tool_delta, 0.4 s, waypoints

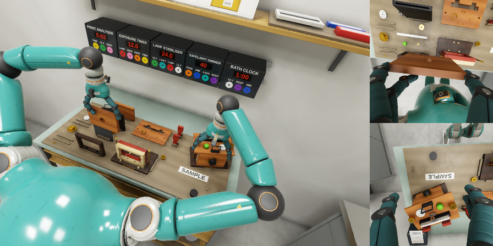R 190 597 493, 0 100 -1, -94 0 33, 126, tips 0 -75 146, 12 74 147, -12 74 147. L -269 545 603, 0 100 0, 97 0 -25, 112, tips 0 71 145, 12 -83 142, -12 -34 146. Base. Camera 823, 9 68 73, 99 -13 0

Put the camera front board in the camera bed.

R500501500500499500500 L458589500499499500485t500482504i500530510m500500500 B500500500
